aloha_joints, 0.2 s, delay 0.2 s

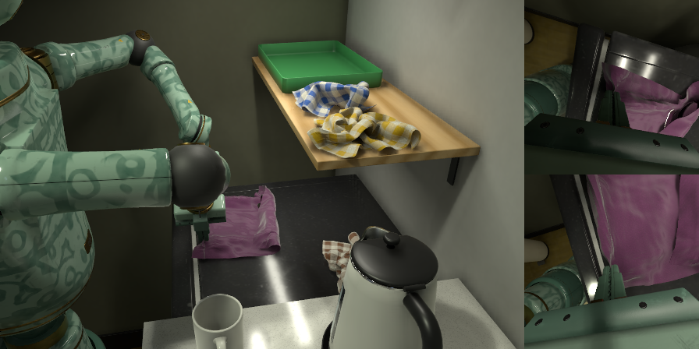R joints 92 2 -119 93 -113 51 -3, 382 93 46, 3 31 -95, 100 -8 0, 2. L joints 98 49 -126 114 95 -77 1, 397 278 49, 2 13 -99, 100 0 2, 2. Torso joints 385. Base. Camera 348 -768 679, 18 86 -48, 98 -21 -1
[1.713, 0.860, -2.198, 1.984, 1.652, -1.348, 0.018, 0.02, 1.598, 0.030, -2.070, 1.623, -1.970, 0.887, -0.046, 0.02, 0.385, 0.000, 0.000, 0.000]

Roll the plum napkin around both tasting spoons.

[1.819, 0.896, -2.178, 2.037, 1.742, -1.426, 0.013, 0.01, 1.690, 0.049, -2.036, 1.684, -1.952, 0.925, -0.029, 0.00, 0.385, 0.000, 0.000, 0.000]
